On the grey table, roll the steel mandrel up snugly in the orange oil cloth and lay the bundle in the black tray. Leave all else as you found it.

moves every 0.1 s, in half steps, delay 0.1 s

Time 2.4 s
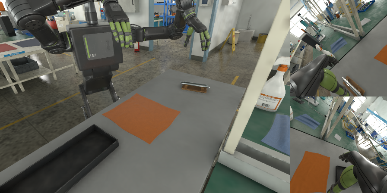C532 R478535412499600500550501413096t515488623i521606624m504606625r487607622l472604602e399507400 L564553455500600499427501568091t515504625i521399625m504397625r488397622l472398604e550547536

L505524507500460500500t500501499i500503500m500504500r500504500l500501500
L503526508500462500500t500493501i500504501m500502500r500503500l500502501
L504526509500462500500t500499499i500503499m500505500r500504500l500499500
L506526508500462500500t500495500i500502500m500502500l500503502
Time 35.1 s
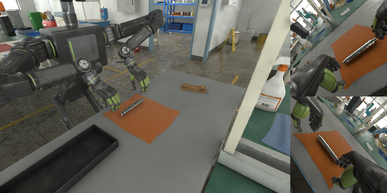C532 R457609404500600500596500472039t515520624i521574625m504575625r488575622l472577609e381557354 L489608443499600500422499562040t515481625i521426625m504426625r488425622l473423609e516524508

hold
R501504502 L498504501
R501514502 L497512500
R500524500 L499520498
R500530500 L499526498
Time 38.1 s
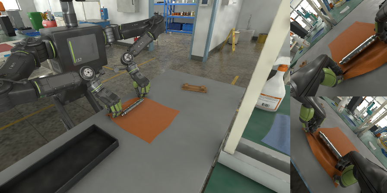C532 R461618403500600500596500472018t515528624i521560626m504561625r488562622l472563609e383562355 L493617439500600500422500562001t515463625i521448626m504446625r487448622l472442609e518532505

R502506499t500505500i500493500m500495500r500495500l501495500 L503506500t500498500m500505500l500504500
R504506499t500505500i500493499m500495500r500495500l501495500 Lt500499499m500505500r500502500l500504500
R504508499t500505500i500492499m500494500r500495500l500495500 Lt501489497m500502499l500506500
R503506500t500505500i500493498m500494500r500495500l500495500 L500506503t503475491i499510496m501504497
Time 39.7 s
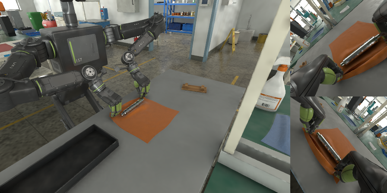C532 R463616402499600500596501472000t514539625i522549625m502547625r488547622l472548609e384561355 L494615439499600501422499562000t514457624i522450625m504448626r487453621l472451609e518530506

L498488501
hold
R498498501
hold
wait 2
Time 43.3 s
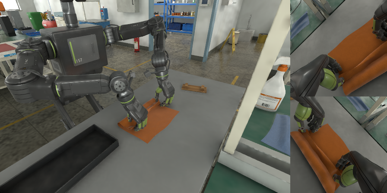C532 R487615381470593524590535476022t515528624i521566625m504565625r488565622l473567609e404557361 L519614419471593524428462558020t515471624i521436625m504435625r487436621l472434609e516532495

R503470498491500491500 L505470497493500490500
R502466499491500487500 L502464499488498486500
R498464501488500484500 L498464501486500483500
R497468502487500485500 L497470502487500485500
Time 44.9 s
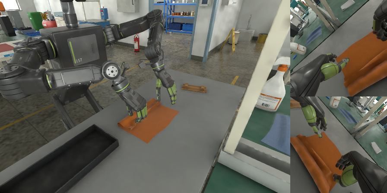C532 R489604380485598511595517473021t515529624i521565625m504565625r488565622l472567609e399552358 L520604418486598511423482561035t570414588i526365606m504362616r483375614l463399602e515524500

Lt488483486i501493493m500489491l497479484
Lt492496498i501496495m500492492r500494494l500491491
R497498500t500499500i500501500r500501500l500501500 L498498501499500498500t497499500i500500499m500494494l500497497
R494496495499502498500 L491504501497500495500t498500501i500496495
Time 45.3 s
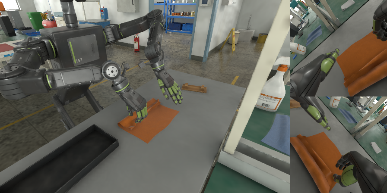C532 R489604380485598511595517473021t515529624i521565625m504565625r488565622l472567609e399552358 L520604418486598511423482561027t556397574i526360602m504349605r482356598l460378586e515524500

R491496487498506497500t500497500i500503500m500503500r500504500l500504500 L478512501492500489500
R484492474495508496500t500497500r500503500 L461522500486500480500
R476490463495512496500t500495500i500505500m500506500r500505500l500506500 L450528501479500473500t500499500
R473490455494514495500t500496500 L442532501476500470500i500501500
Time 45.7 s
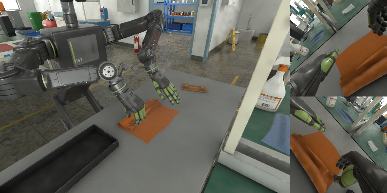C532 R486603375488599509593514467028t515525624i521568625m504568625r487569622l472571609e394552357 L514608418500600501422499562029t555397575i526359600m504347602r482355598l460378585e515525499

R475490454493514493500t500495500i500506500m500505500r500505500l500505500 L441534500475500471500
R475490454493514493500t500495500m500504500r500504500l500504500 L443536499475500471500i501497496
R473490455494514495500t500494500i500505500m500505500r500505500l500505500 L446536499476500470500i501495494
R473490455494514495500t500495500i500504500m500505500r500505500l500504500 L446534499476500470500e490578441
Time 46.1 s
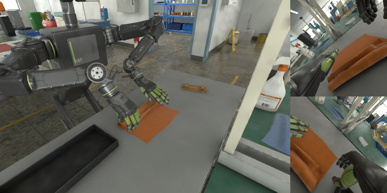C532 R481602364494600505590508456040t515519624i521574625m504574625r487575622l472577609e386551355 L502616417522596484425527560028t555396575i526360601m504347602r482355598l460378585e515535489

R475490454494514495500t500495500i500505500m500505500r500505500l500505500e480498497 L450534498477500474500e491596455
R477490457494514495500t501496500i500505500m500504500r500504500l500504500e469494495 L463536499483500483500e490580468
R478490462494514495500t501496500i500504500m500504500r500504500l500504500 L480536502490500490500i500501500
R482490471495510493500 L493528500i500497496
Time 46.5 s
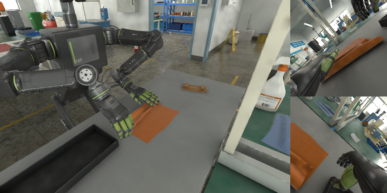C532 R476600354499600501585502447051t515514624i521580625m504580625r487580622l472583609e380550353 L494624416535589472430545555028t555396575i526360601m504347602r482355598l460378585e512551481

R488496484498506497500t500498500 L498520501
R495498493 L501508502
R499498498
hold
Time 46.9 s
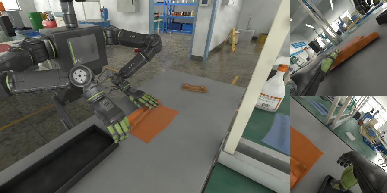C532 R475600352500600500583500445054t515512624i521581625m504581625r487582622l472584609e378550353 L494627416535589472430545555028t555396575i526359601m504347602r482355598l460378585e512554481

Li500501500
L500498503i501497496
hold
R501496504
hold
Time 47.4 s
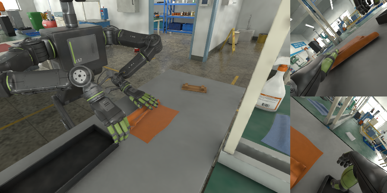C532 R474600351500600500583500445054t515512624i521581625m504581625r487582622l472584609e378550353 L494627416535589472430545555028t555396575i527360601m504347602r482355598l460378585e512554481

Li500497496
Li500501500
Li500497496
hold
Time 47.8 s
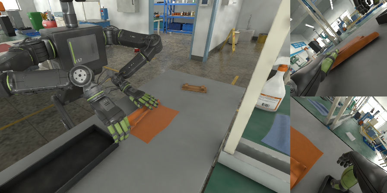C532 R475600352500600500583500445054t515512624i521581625m504581625r487582622l472584609e378550353 L494627416535589472430545555027t555396575i526361602m504347602r482355598l460378585e512554481

L500500503
L498500504
L495502506i500501500
L493502507i500497496
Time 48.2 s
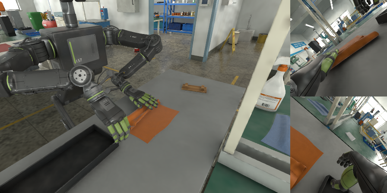C532 R475600352500600500583500445054t515512624i521581625m504581625r487582622l472584609e378550353 L494627416535589472430545555028t555396575i526359600m504347602r482355598l460378585e512554481

L498504504
L510506493
L528508480
L544506469499500498500i500501500
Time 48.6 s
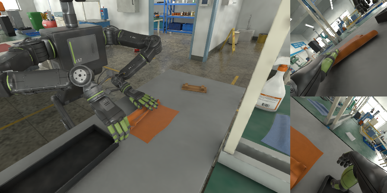C532 R475600352500600500583500445054t515512624i521581625m504581625r487582622l472584609e378550353 L495629416535589472430545555028t555396575i526359600m504347602r482355598l460378585e512555481

L554504462i501498497
L558506457i501497496
L559504459502498499500t501501501
L559506459
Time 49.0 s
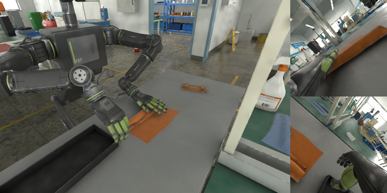C532 R475600352500600500583500445054t515512624i521581625m504581625r487582622l472584609e378550353 L507629407536589471430546555027t555395573i527360601m504347602r482355598l460378585e513555482

L561506457t501501501
L561508457i500497496
L559506459502498499500t501501501
L556504458
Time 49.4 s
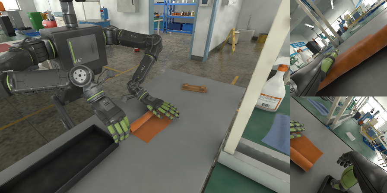C532 R475600352500600500583500445054t515512624i521581625m504581625r487582622l472584609e378550353 L521628396536589472429545554028t556396575i526360601m504347602r482355598l460378585e512555482

L548504464
L534504476
L520504486
hold
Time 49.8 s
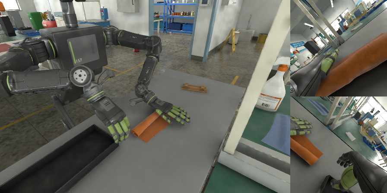C532 R475600352500600500583500445054t515512624i521581625m504581625r487582622l472584609e378550353 L529629390536589473429545554029t556397575i526360601m504347602r482355598l460378585e511556480

L500500500t499499499
hold
hold
L496492505e500492500
L490482510e502486499
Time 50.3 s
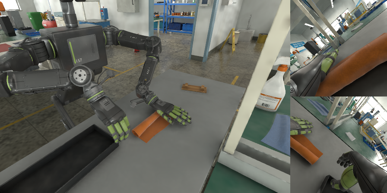C532 R475600352500600500583500445054t515512624i521581625m504581625r487582622l472584609e378550353 L529628390536589473429545554028t555396574i526360601m504347602r482355598l460378585e511556480

L475478520e506484508
L460480533e509486516
L443480545e508488514
L432492553498500501500e507498517
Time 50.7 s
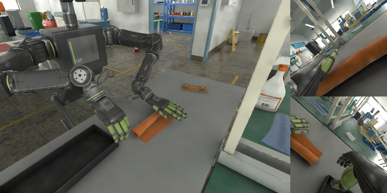C532 R475600352500600500583500445054t515512624i521581625m504581625r487582622l472584609e378550353 L521624396537589472429546554028t555396574i526359601m504347602r482355598l460378585e513552482

L437502549e503506508
L452508539
L467516526
L486508512
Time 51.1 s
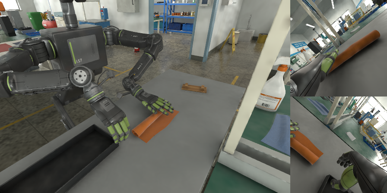C532 R475600352500600500583500445054t515512624i521581625m504581625r487582622l472584609e378550353 L510626404537589472429546554028t555396574i526359601m504347602r482355598l460378585e514554484

L495506506
hold
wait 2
L500498500
L502500499
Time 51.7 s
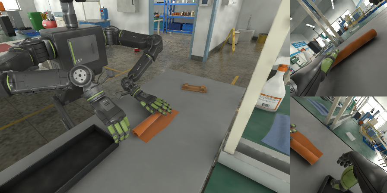C532 R475600352500600500583500445054t515512624i521581625m504581625r487582622l472584609e378550353 L510627404536589472429546554028t555396574i526359601m504347602r482355598l460378585e513555484

L503502498
L506502498
L511504495
L515506490
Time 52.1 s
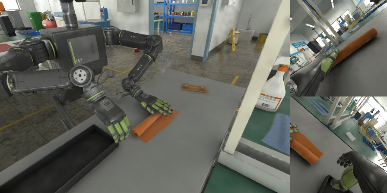C532 R475600352500600500583500445054t515512624i521581625m504581625r487582622l472584609e378550353 L511628403536589472429546554028t555396574i526359601m504347602r482355598l460378585e513555484

L525506480
L540506470
L551506462t501501501
L555506456
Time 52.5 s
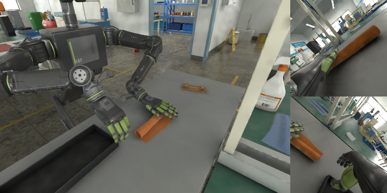C532 R475599352500600500583500445054t515512624i521581625m504581625r487582622l472584609e378550353 L519628397536589471429546553027t554395573i526359601m504347602r482355598l460378585e513557483

L556506458503502500500t502502502
L556508458t502502503
L556508458502502499500
L555508456
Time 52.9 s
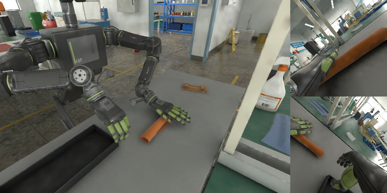C532 R475600352500600500583500445054t515512624i521581625m504581625r487582622l472584609e378550353 L531628387536589471430546554029t556397575i526359601m504347602r482355598l460378585e511558480

L556508458t502501501
L556506458502502499500t501501500
L548506464t501500500
L534504476t500500499
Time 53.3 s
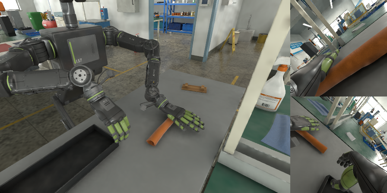C532 R475600352500600500583500445054t515512624i521581625m504581625r487582622l472584609e378550353 L542628379535589472430545556030t558398576i526359601m504347602r482355598l460378585e509560476

L518502487t499499499
Li500501500
L500502500i500497496
hold
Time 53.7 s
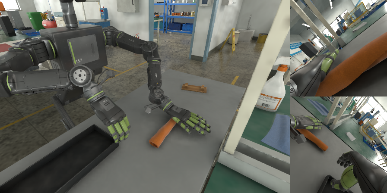C532 R475600352500600500583500445054t515512624i521581625m504581625r487582622l472584609e378550353 L546628376535589472430545556028t557397575i526361603m504347602r482355598l460378585e506562472

Lt499500499
L500502503
Lt499499499
L500496503t499499500i500501500
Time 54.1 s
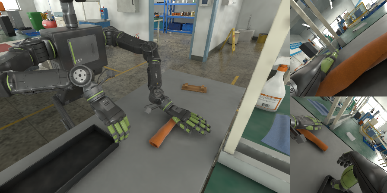C532 R475600352500600500583500445054t515512624i521581625m504581625r487582622l472584609e378550353 L546628376535589472430545556029t556396574i526359601m504347602r482355598l460378585e506562472

R500498503 L498486504t498499500i501497496
R503498505 L503472515500500500500t499500500e511474512
R509498509 L509458533502500503500
R525498519 L520456559505500507500t501500501
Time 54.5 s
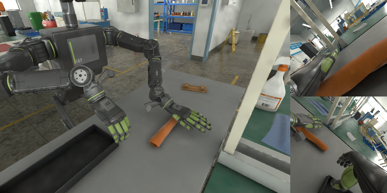C532 R475600352500600500583500445054t515512624i521581625m504581625r487582622l472584609e378550353 L546624378535589472430545556028t554396574i527360601m504347602r482355598l460378585e508559474

R548500530498498501500 L527464584507500510500i500501500
R569498539498496501500 L532466597510500510500t501500500i500497496e538450581
R582500547499496498500 L533468602510500510500e529446583
R588500548499496498500 L533470602509500513500e523450584
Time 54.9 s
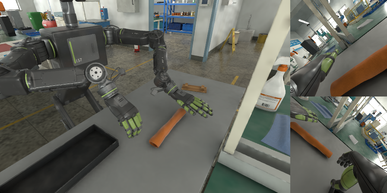C532 R489600360500600500584500446054t515512624i521581625m504581625r487582622l472584609e393550356 L553616398528593478427536558028t555396574i526360601m504347602r482355598l460378585e517546493

R588502548500496500500 L531472603509500513500e517458586
R589498550500496500500 L530468599511500512500e510464584
R587500551499496498500 L528470595510500510500i500501500e505478584
R582502547499496498500 L522476577507500510500i500497496e501486568
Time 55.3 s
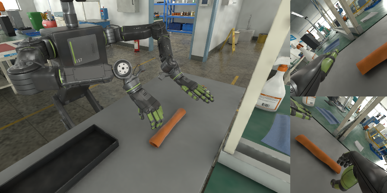C532 R509601370499600500586500449054t515512624i521581625m504581625r487582622l472584609e412551365 L559610420520597484425525561028t556396574i526360601m504347602r482355598l460378585e520539513

R577508544499496498500 L515482553505500507500e499492544
R568514538 L507490527505500504500e498492518
R555520530 L501494509
R539518521
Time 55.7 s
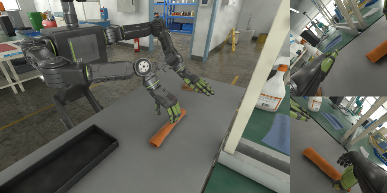C532 R524604379499600499587500451054t515512624i521581625m504581625r487582622l472584609e427553377 L562608428516598487424521561028t556396574i526359600m504347602r482355598l460378585e519537519

R525512514 Li500501500
R513506508 Li501497497
hold
hold
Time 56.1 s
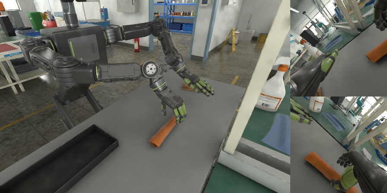C532 R529606381500600499587500451054t515512624i521581625m504581625r487582622l472584609e430554381 L562608428517598487424521561028t556396574i526360601m504347602r482355598l460378585e519537519

Li500500499
Li500500499
Li500500499
R496498498 Li500497496
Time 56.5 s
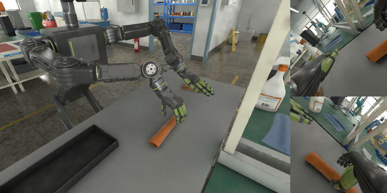C532 R529606381500600499587500451054t515512624i521581625m504581625r487582622l472584609e430554381 L562608428517598487424521561028t556396574i527360601m504347602r482355598l460378585e519537519

hold
R494498499
hold
hold
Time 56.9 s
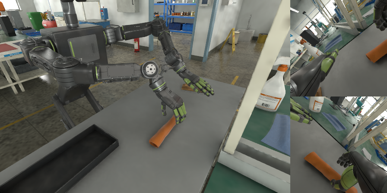C532 R528606380500600499587500451054t515512624i521581625m504581625r487582622l472584609e430554381 L562608428517598487424521561028t556396574i526360601m504347602r482355598l460378585e519537519

R496508498502498499500
R494520499503496500500t500502500i500499500m500499500r500499500l500499500 L497496500
R494532499t500501500
R494538499t500501500r500498500l500498500
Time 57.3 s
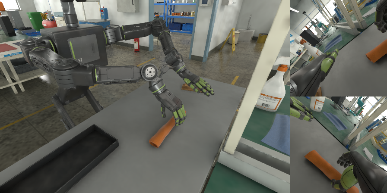C532 R528610380500600500588500452052t515513624i521580625m504581625r487581622l472583609e430556381 L562608428517598487424521561028t556396574i526360601m504347602r482355598l460378585e519537519

R496538501t500506500i500497500m500498500
R497532500t500505500i500495500m500495500r500495500l500496500
R497522500m500495500r500495500l500495500
R497510500t500504500i500496500m500495500r500495500
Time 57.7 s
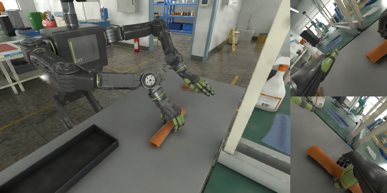C532 R528618380499600500588501452045t515518624i521577625m504578625r487578622l472580609e430559381 L562608427517598487424521561028t556396574i526360601m504347602r482355598l460378585e519537519

Ri500496500m500495500r500495500l500495500
Rt500504500i500496500m500495500r500495500l501495500
Rt500504500i500496500m500495500r500495500l501495500
Ri500496500m500495500r500495500l500495500 L497498500
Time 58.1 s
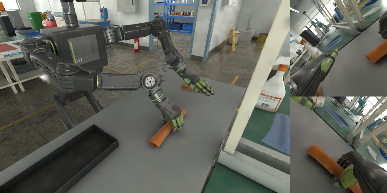C532 R528618380500600500588500452035t515521624i521571625m504571625r487571622l473573609e430560382 L562608428517598487424521561028t556396574i526360601m504347602r482355598l460378585e519537519

Rt500504500i500496500m500495500r500494500l500495500
R497500500t500505500i500496500m500495500r500494500l500495500
Ri500496500m500495500r500494500l500495500
Rt500506500i500495500m500495500r500494500l500495500
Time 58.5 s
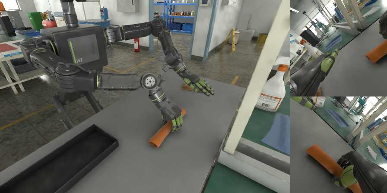C532 R528618380500600500588500452029t515523625i521568625m504566626r487564622l472567609e430560382 L562608428517598487424521561028t556396574i526360601m504347602r482355598l460378585e519537519

Rt500507500i500495500m500494500r500494500l500495500
Ri500494500m500494500r500494499l500494500
Rt500503499i500493499m500493499r500493499l500495500
Ri500492499m500492499r500492499l500494500
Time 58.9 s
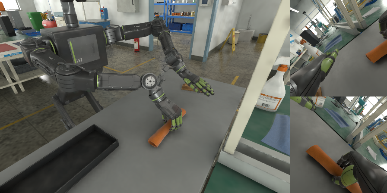C532 R528618380500600500588500452027t515522626i521566626m504563627r487561623l472561609e430560382 L562608427517598487424521561028t556396574i526360601m504347602r482355598l460378585e519537519

Rt500512497i500495498m501496498r501496499l500498500
Rt501523495i500492497m501496497
Rt502532492i499488496m501494497
Rt502533491i499486496m500493497
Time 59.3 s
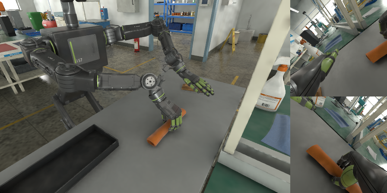C532 R528618380500600500588500452026t516522625i521564625m504561626r488559622l472558609e430560382 L562608427517598487424521561028t556396574i526360601m504347602r482355598l460378585e519537519

Rt501532490r500497499
Rr500495498
R497500500t502535488i500483494m501490496r500494498
R497494500t503539485i500480493m501489495r501493497
R497484500t503540485
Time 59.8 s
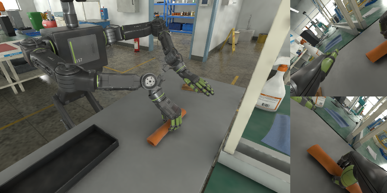C532 R527618380500600500588500452025t516523625i521565626m504562626r487559623l472558609e430560382 L562608427517598487424521561028t556396574i526360601m504347602r482355598l460378585e519537519

R498468501
R498456501t502540484 L496496501
R497456500t502541484i498479492m500488495r501494498l500499500
R496464501
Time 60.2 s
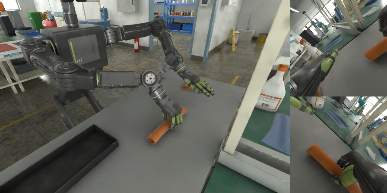C532 R528613380500600500588501452025t517523625i522565626m504562626r487559622l472558609e429557381 L562608427516598487424521561028t556396574i526360601m504347602r482355598l460378585e519537519

R497476500
hold
hold
hold
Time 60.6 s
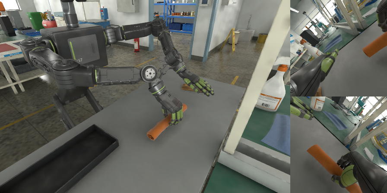C532 R528610380500600500588500452025t517523625i521565626m503562626r488559622l472557609e429555380 L562608427517598487424521561028t556396574i526360601m504347602r482355598l460378585e519537519

R490484500
R481472494
R463454479
R445446470500498500500
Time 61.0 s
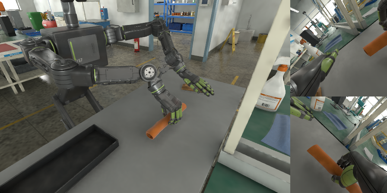C532 R525607379500600500588500452025t517524625i521565626m503562626r488559622l472557609e426553376 L562608427517598487424521561028t556396574i526360601m504347602r482355598l460378585e519537519

R425452460
R412466454500498500500
R406482449500498500500
R403492449
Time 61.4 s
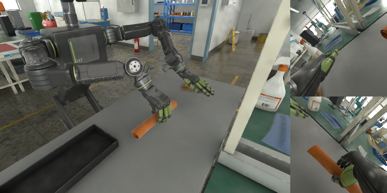C532 R509599370500600500588500453025t517523625i521565626m503562626r488559622l472557609e409550363 L562608427517598487424521561028t556396574i526360601m504347602r482355598l460378585e519537519

R402496447500498500500
R402498447500496500500
R402498447
R402498447501498502500
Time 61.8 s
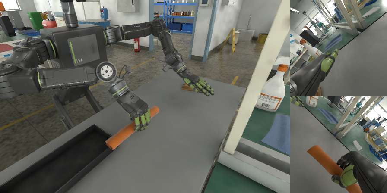C532 R489600358501600500589499455025t517523625i521565626m503562626r488559622l472557609e387550355 L562608427517598487424521561028t556396574i526360601m504347602r482355598l460378585e519537519

R402496447501498502500
R403496449
R403496449500498500500
R406498449500496500500
